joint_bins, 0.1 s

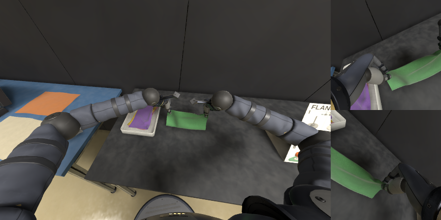R joints 51 60 -55 121 37 -89 66, 514 -297 112, -1 -8 -100, 96 -28 1, 0, tips 14 39 125, 16 52 126, 6 45 63, -10 43 56, -22 42 51. L joints 75 15 -84 89 50 -60 70, 570 -101 110, -8 -29 -95, -96 28 0, 0, tips 16 -38 125, 17 -52 126, 7 -45 62, -10 -42 56, -22 -42 51. Torso joints 688. Base. Head -8 46. Camera 130 -11 581, 69 -10 -72, -14 -99 0

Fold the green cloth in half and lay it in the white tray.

127 125 127 122 126 131 126 0 128 128 128 128 128 128 128 128 128 128 128 128 128 128 128 127 125 127 121 128 132 125 1 128 128 128 128 128 128 128 128 128 128 128 128 128 128 128 128 128 128 128 128 128
